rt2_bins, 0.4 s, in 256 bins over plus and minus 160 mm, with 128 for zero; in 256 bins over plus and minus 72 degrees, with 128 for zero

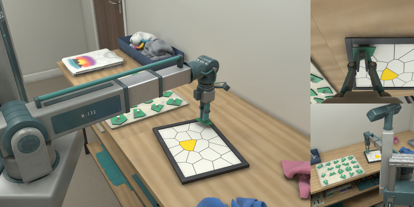R 617 393 56, 0 0 -100, 36 -93 0, 12. Base. Camera 452 -683 743, -3 87 -50, 100 2 -3

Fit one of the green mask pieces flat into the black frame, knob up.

0 128 129 119 128 128 128 254 128 128 128
